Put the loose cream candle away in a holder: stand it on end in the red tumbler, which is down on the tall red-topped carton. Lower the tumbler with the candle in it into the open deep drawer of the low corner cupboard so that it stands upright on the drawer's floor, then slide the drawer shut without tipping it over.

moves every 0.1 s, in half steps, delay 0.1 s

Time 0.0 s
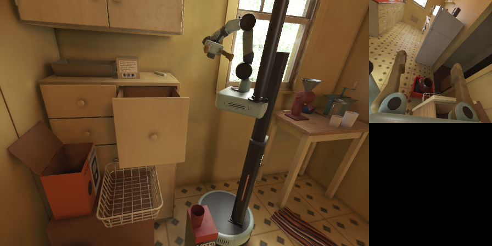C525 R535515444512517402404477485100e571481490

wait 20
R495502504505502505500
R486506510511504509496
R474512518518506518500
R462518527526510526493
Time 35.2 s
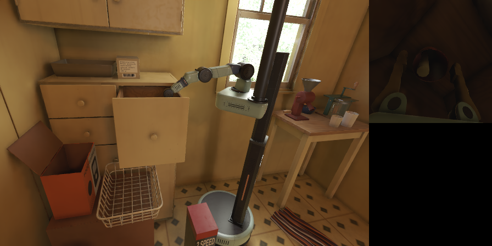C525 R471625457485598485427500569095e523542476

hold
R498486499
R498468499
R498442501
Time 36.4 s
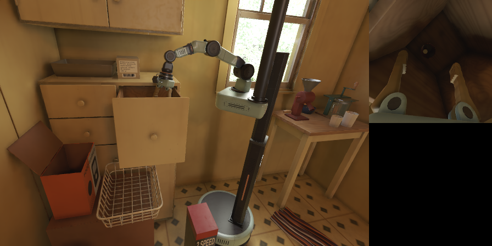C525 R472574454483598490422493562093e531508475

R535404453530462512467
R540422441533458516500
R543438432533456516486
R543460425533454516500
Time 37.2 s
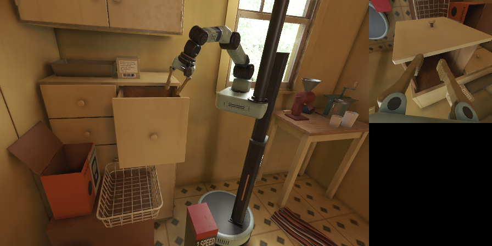C525 R489555428458589519409458493019e547503455

R525548462539460512489
R515558481541462511500
R508562498540466510493
R499556513535474507500
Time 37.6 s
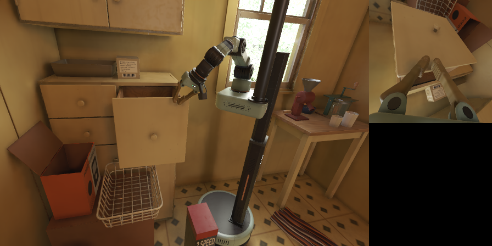C525 R493567423444577531420459456000e552509447

R493544527528480505500
R488528539517488501500
R487514549508494500500
R484504563
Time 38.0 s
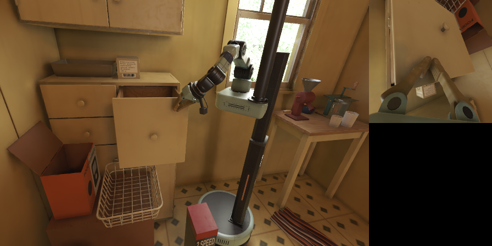C525 R490574430438570535426464442000e551509448

R480500576
R475500590
R475498596
R476498598
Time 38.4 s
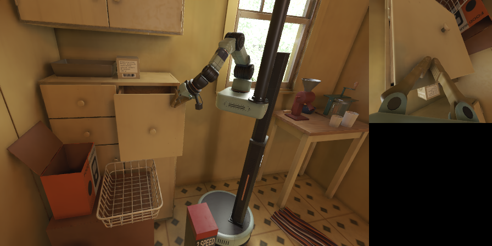C525 R486574446438571535426464442000e549501456

R477498596
R478500593
R479500589
R482500582
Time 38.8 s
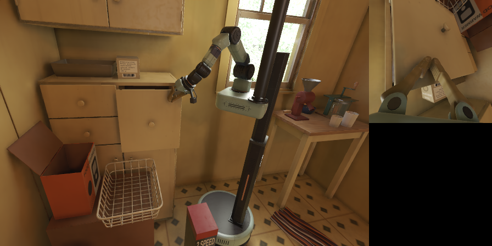C525 R481574465439571535426465442000e546496466

R485500571
R488500555
R491500542
R493500533
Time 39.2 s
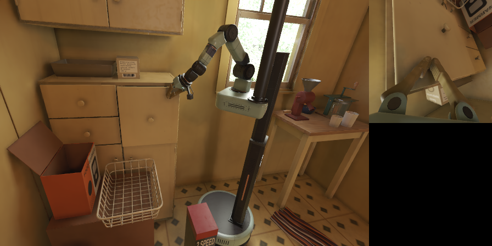C525 R478574477439571535426465443000e545494472

R494500531
R495498528
R494498522
R496500514
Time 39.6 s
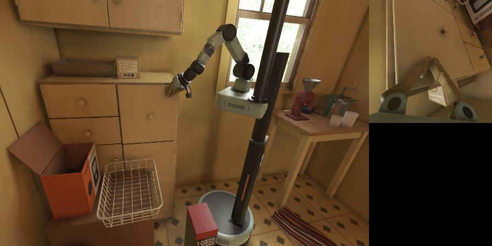C525 R477574483439571535426465443000e544494475

R498500507
hold
hold
R501498496
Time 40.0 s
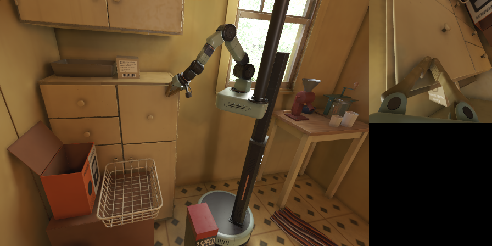C525 R477574483439571536426465443000e544494475

R504496486500500500513
R510492470
R518484453500500500540
R531476439500500500540
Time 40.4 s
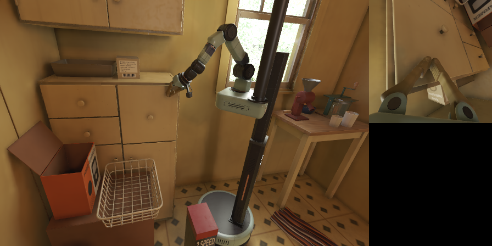C525 R479572478439570536426465443000e546493472

R539470433500500500540
R543468438500500500540
R542472449500500500540
R533480464498500499540
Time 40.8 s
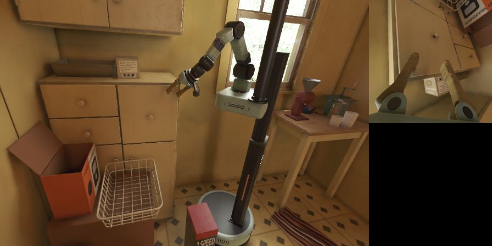C525 R488566465438570536426465443066e553490468

R520488476498500499535
R509494489
hold
hold
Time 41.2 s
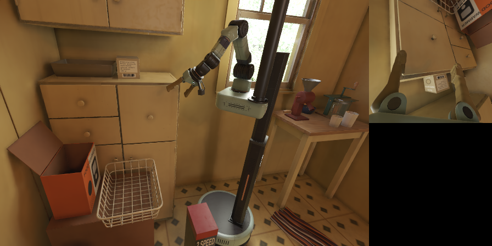C525 R490564461439571535426464443100e555490468

R500500500
hold
hold
hold
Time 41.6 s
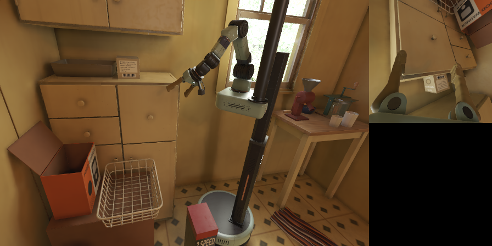C525 R490564461439571535426464443100e555490468

hold
hold
hold
hold
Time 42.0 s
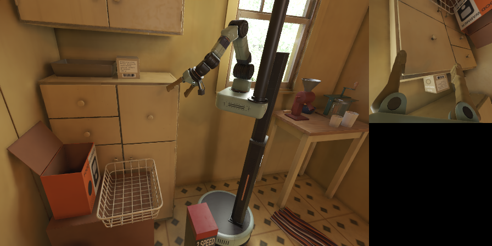C525 R490564461439571535426464443100e555490468

hold
hold
hold
hold
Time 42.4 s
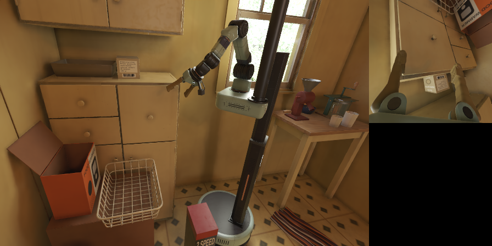C525 R490564461439571535426464443100e555490468

hold
hold
hold
hold
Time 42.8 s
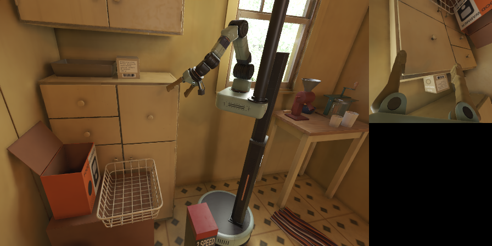C525 R490564461439571535426464443100e555490468

done
